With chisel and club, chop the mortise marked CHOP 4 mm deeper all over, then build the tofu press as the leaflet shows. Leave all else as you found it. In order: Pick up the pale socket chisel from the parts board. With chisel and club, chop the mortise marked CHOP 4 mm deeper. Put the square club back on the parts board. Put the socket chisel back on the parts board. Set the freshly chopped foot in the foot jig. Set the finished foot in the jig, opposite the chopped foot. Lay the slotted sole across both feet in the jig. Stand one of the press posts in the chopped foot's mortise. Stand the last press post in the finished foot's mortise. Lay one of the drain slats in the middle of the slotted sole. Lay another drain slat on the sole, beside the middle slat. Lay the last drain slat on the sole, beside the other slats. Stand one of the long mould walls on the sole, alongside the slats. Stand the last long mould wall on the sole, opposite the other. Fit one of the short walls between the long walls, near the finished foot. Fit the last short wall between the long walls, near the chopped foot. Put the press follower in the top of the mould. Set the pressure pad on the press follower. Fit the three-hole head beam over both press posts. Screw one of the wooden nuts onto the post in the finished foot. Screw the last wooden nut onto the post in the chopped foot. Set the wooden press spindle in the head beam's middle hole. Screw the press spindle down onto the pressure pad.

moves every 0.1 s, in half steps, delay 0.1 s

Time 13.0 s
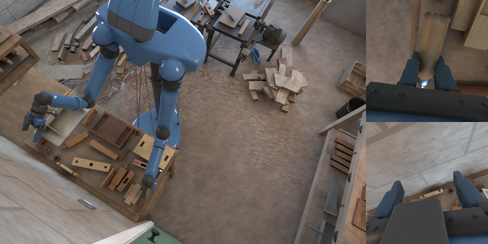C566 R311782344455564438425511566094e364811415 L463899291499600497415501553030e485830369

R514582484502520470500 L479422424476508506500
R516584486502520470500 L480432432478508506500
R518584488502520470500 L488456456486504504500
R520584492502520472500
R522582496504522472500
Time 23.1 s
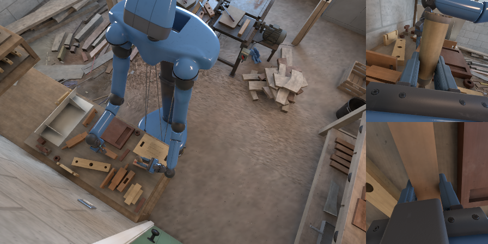C566 R368898360498600501550500587042e403832431 L442866333407502537537500593030e510838385

hold
hold
hold
hold
L502498500
L504498500
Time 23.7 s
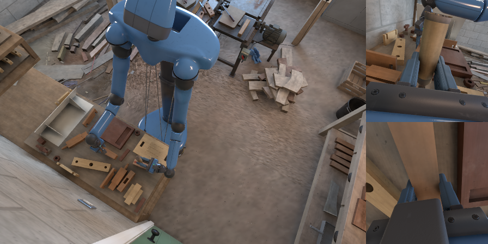C566 R368898360498600501550500587042e403832431 L442866333407503537537500593030e510838385

hold
L502498502
hold
hold
R508474478486494496500
R514450456472488494500
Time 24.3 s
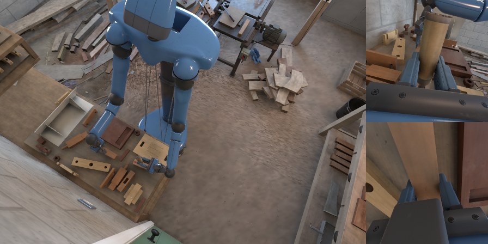C566 R368898360498600501550500587042e403832431 L443866332407503537537500593030e511838385

R518438450468484494500
R520440454470484496500
R520436458468484496500
R522432460468484496500
R524430464468484496500
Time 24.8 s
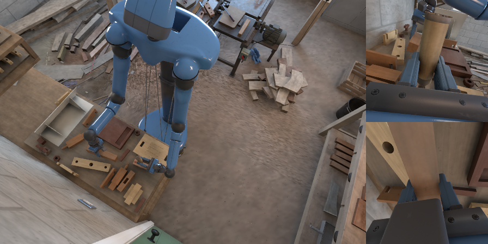C566 R373883347505596473538523590042e404834435 L443866332407503537537500593030e511838385

R526428468468484498500
R526426472468482500500
R530426476470482500500
R532424480470482500500
R534422482470480500500
